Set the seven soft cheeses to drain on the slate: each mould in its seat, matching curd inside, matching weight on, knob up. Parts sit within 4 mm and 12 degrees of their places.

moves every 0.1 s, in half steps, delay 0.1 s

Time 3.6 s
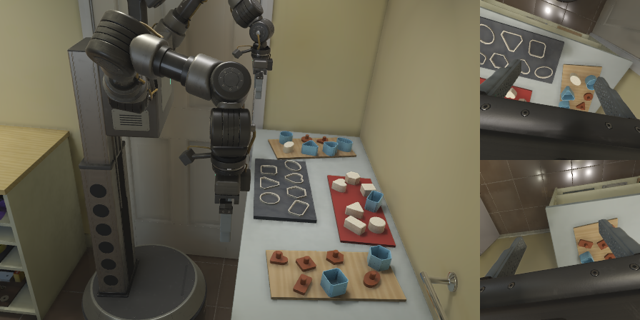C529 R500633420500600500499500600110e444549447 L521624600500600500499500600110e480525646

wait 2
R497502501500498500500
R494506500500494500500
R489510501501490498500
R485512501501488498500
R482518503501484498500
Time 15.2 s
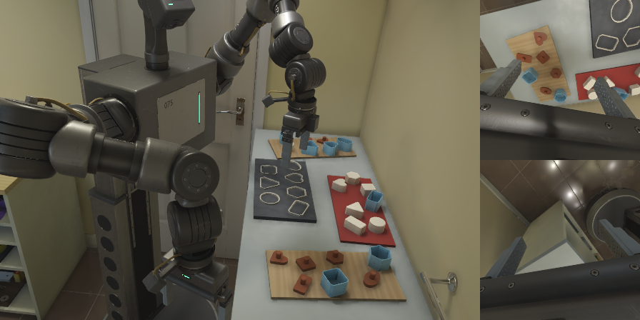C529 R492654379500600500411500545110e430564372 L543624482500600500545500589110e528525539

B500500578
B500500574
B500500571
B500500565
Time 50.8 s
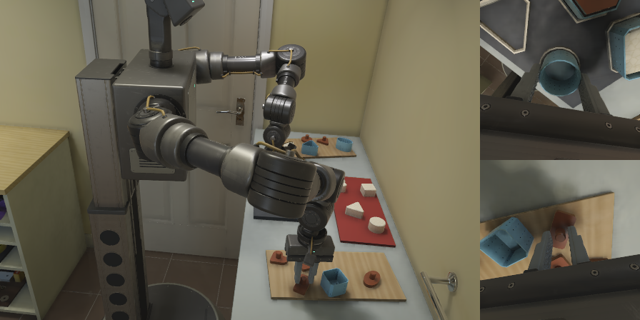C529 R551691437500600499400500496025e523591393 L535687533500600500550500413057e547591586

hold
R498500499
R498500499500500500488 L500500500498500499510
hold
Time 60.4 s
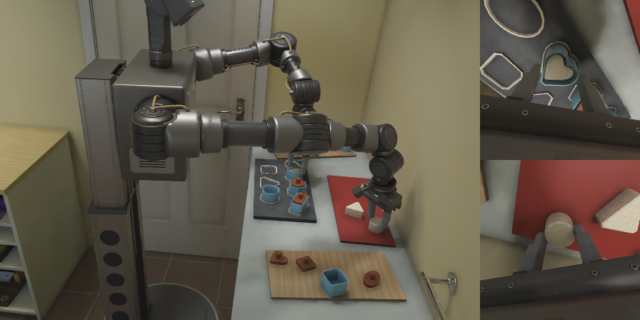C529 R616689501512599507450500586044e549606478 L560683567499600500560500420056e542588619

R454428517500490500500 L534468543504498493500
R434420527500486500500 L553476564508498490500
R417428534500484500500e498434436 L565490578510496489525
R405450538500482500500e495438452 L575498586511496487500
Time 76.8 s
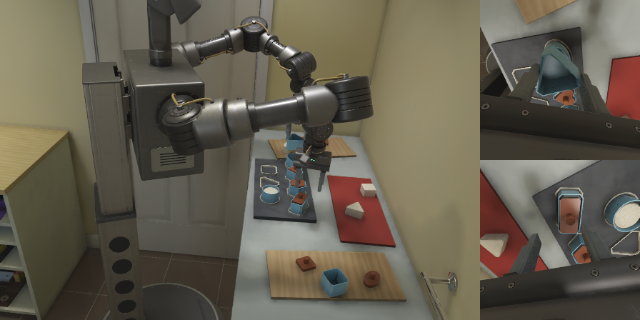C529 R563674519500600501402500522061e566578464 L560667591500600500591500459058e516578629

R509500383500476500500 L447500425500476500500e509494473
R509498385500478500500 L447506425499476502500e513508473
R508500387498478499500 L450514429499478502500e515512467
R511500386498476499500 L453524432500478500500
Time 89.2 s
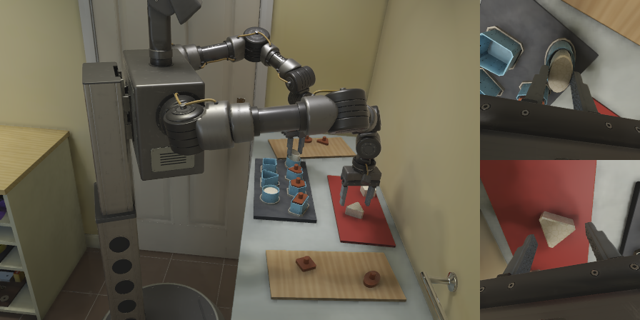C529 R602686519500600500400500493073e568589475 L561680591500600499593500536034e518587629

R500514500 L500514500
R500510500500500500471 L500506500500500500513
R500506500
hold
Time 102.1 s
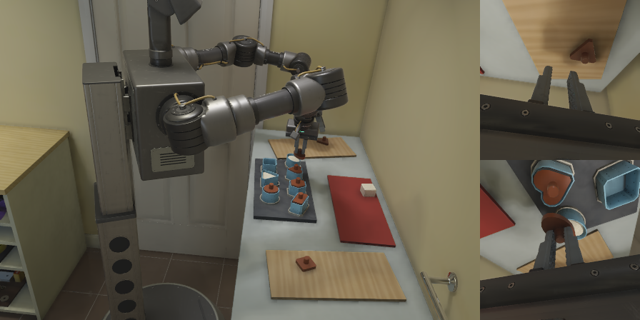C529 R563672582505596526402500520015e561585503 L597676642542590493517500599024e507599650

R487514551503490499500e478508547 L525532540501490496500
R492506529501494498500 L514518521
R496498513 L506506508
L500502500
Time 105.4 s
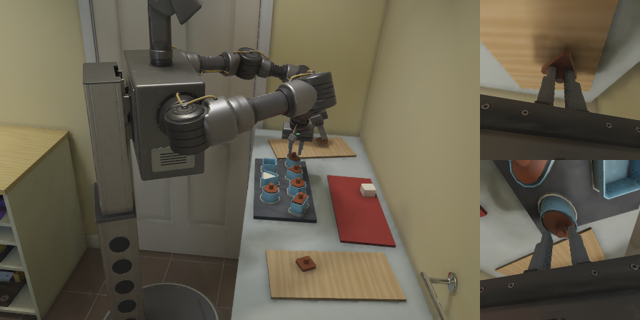C529 R561678591504596527401500515025e557590514 L601687648544590494515500599015e510607645

R535486476500524500540 L451432431500520500500
R548496470500532500540 L447446424499524502500
R558498464500536500540 L444460416499524502500
R561500461500538500527 L440478413499526502500
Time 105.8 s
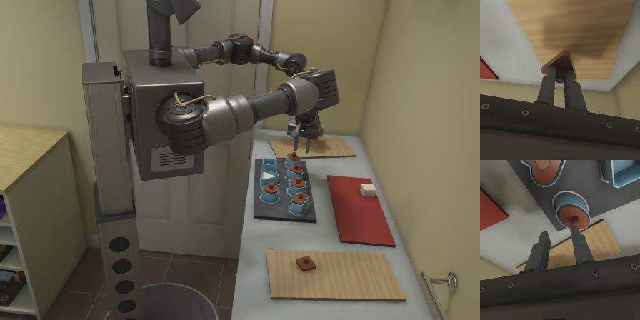C529 R568674587508596526405500530039e559588510 L591673634542590488528499596015e502597655

R562500459500540500500e509498478 L437490410497526501500e484490518
R562500459498540499500 L437498410497528501500e488492511
R561498461499540497500 L435500409500528500500e494492504
R559500461501538498500 L437502410500526500500
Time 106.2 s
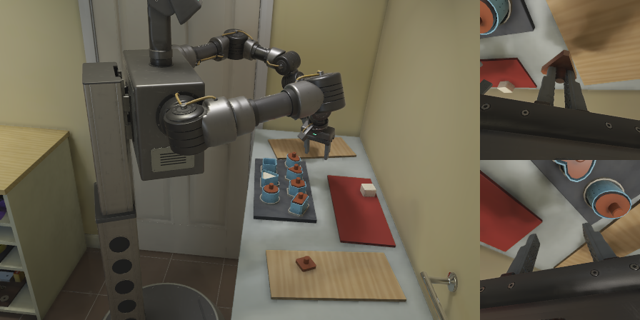C529 R581674579515596523417500556066e561588505 L578670616539590480546500589015e498594659

R562500459500540500500 L435500409499526502500
R560500459500540500500 L437500410499528502500
R557500460500538500500 L437500412497528501500
R559500461500540500500 L435502411497526501500e516496482
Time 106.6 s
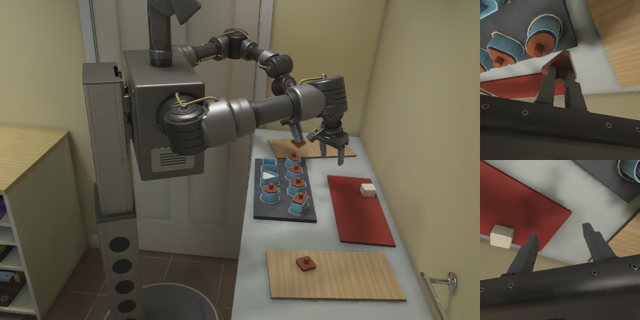C529 R594674570521596517437500578066e562590502 L564670597535590474562499579015e499594659

R561500461500540500500 L435502411500526500500
R560500459500540500500 L437508410500528500500
R560500459501540498500 L437514412499526502500
R560504459499540497500 L438518414499526502500
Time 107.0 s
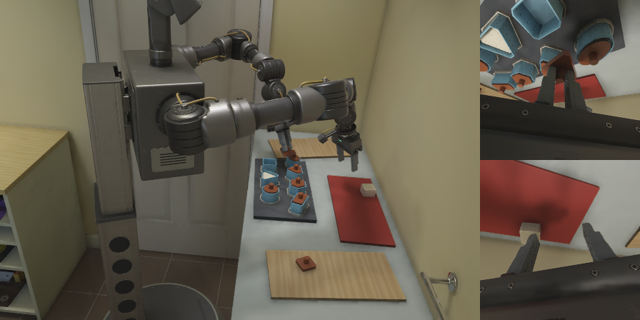C529 R605674563524596512458500591066e563592502 L552671581530590468574499567015e503594654

R557510460498538499500 L440516419500524500500
R549524466500534500500 L449510431500520500500e529502463
R543534472500528500500 L461502445500516500500
R530534478499520497500 L474500464500512500500
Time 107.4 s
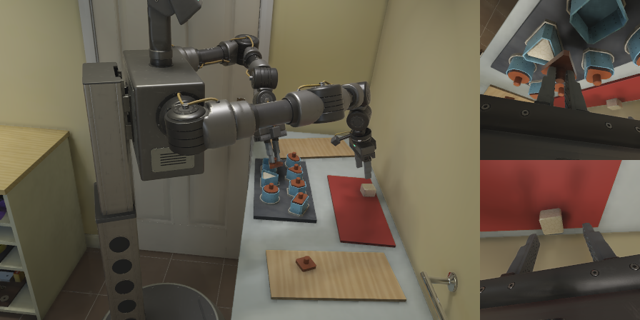C529 R618676554527596503488500599066e562597506 L539674562523590463586500552015e510596645

R519524487499512497500 L484500480498508499500
R508512494500506500500 L492500491
L497498497
hold
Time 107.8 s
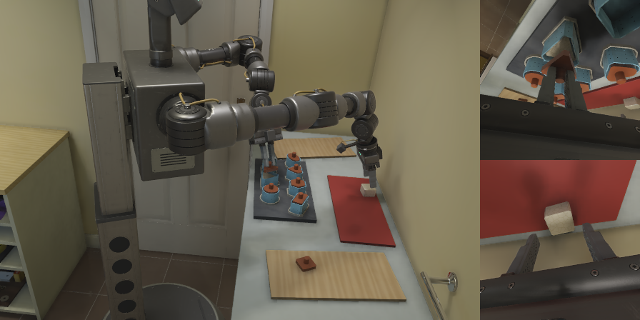C529 R623682550527596500499500600066e559603511 L535674556521590461589500546015e512596642

hold
R500500500
hold
hold
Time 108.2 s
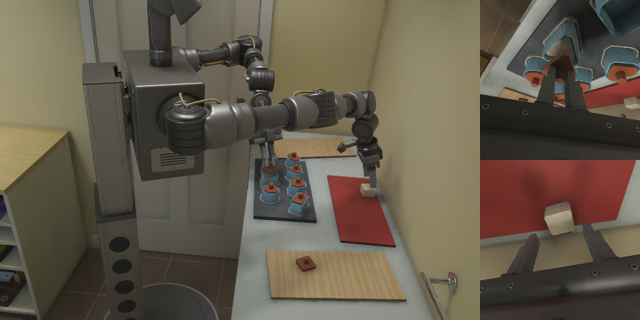C529 R623682550527596500499500600066e559603511 L535674556521590461589500546015e512596642

L501500503
hold
L500500500
hold
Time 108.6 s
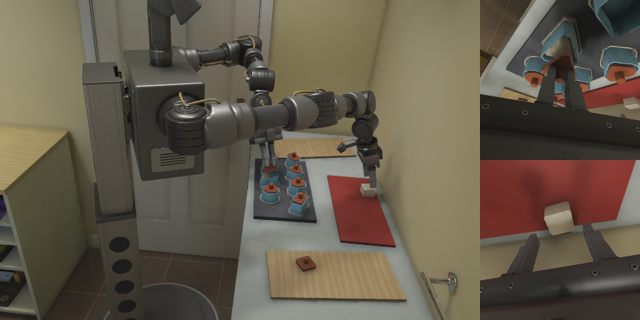C529 R623682550527596500499500600066e559603511 L535674556521590461589500546015e512596642

hold
R499504502501498498500 L498502499
R501506503501496498500 L499506497501500503500
R502506501500494500500 L499512497
R502502501 L498518499500500500500
R502508501500498500500 L497522501
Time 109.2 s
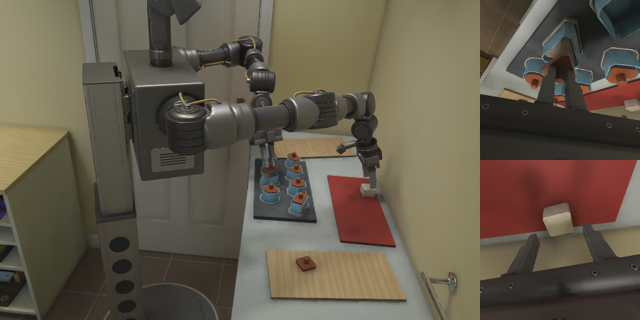C529 R623683551528596501497500600066e560603510 L535676556520590461589500546015e513597642

R499514502 L497522501
R498520499 L500518500
R500522500 L501516498
R501520498 L500510500
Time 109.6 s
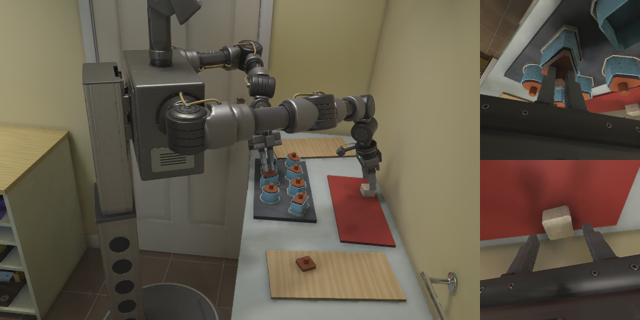C529 R623685551528596501496500600066e559605511 L534680556520590461589500546015e513601642

R500516500500498500472 L500504500500500500510
hold
R499504502
hold
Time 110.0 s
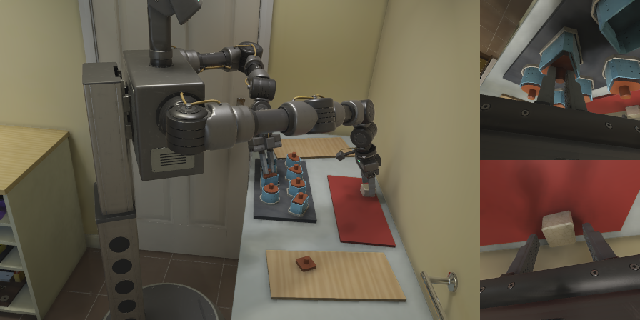C529 R623689551528596501495500600062e559608512 L535682556520590461589500546017e513603642

hold
hold
hold
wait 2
R491490501500496500500 L500492500
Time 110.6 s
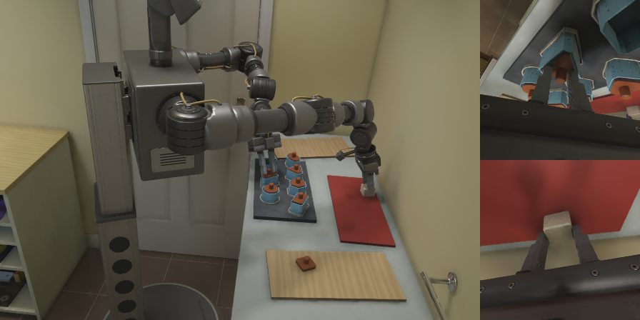C529 R623689551528596501495500600038e559608512 L534682556520590461589500546025e513603642

R477474505500490500500e521462461 L501480503
R458448513500480500500e522442446 L502460507
R438430522500470500500e521428442 L504444514502502501500
R421424529500462500500 L506436527506502502500
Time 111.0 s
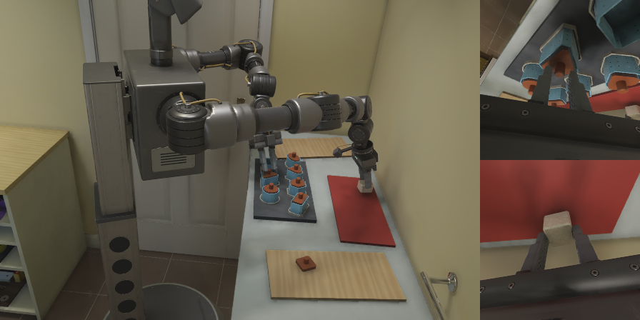C529 R619684552527596503488500599038e562601505 L535678557520590461589500546025e512599643

R411430534500456500500 L511436544509502505500
R401450537499452502500 L517450564513504506500e473438523
R396468539499448502500 L522468579515506507500
R393486538499446502500 L525486588516506508500
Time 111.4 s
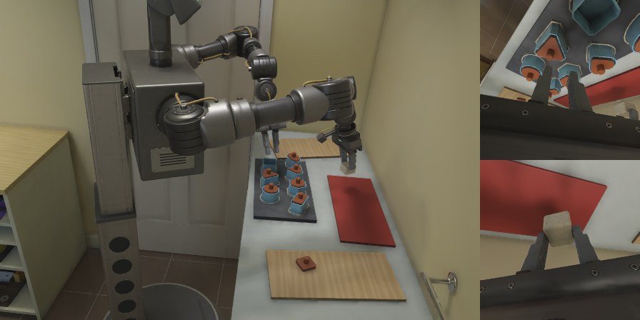C529 R601670559526596512458500591038e564588496 L537665566517593466590500544025e508587646

R389494541500446500500 L528496594518506510500
R388500541499446502500e495486509 L527502595520506509500
R385500542499444502500 L529504598520506509500
R388500539499446502500 L525510597518506508500
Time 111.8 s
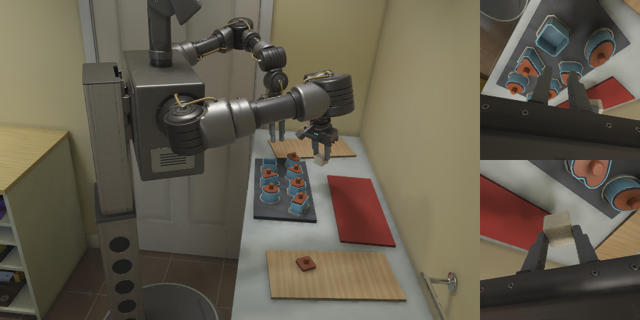C529 R578668567519596520427501568038e564585495 L543663585510597478592500540025e504581650

R386502538500444500500 L527514597519506506500
R388508539500444500500 L526514593519506506500e499486496
R391514538499448502500 L525512584519506506500
R405518532499454502500e484506541 L521506570517504506500
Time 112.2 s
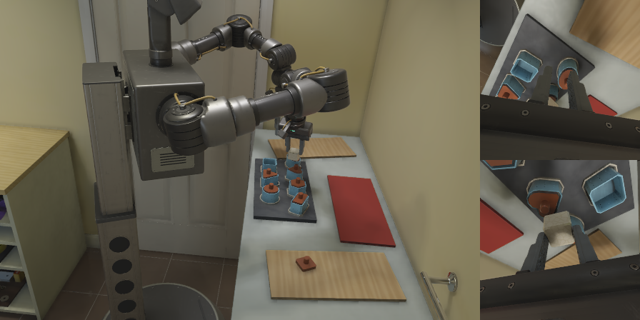C529 R555669575511596526406501534038e562585501 L548666605503599490593501536025e502579651

R423518523499462502500e487506534 L515502556513504504500
R448512517502474501500 L511498535
R470504509502486501500 L506500519504500499500
R486500504 L502500507
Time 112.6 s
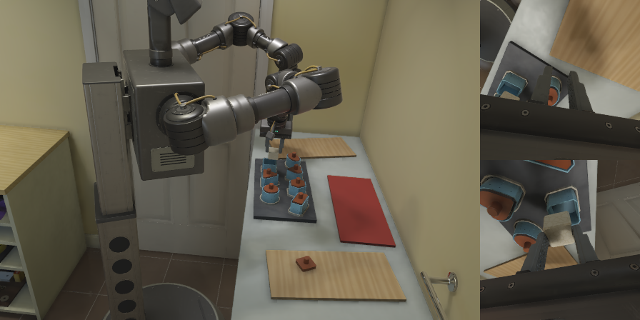C529 R539673581503596527400501507038e559586509 L552667617500600498594501533025e503577649

R494498500499498502500 L499500502502500501500
hold
R500500500 L501500498
R502500501
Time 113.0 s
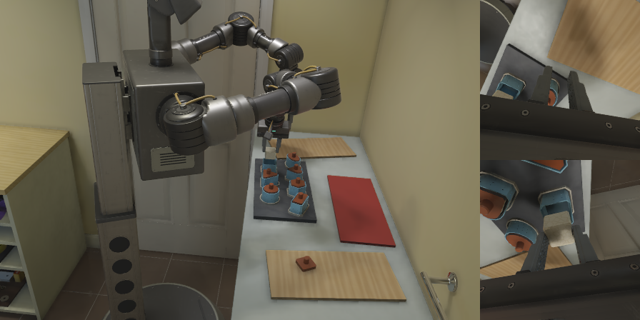C529 R537673581501596527400500504038e559586509 L552667618500600500594500533025e503577649

hold
hold
L499500497
hold
hold
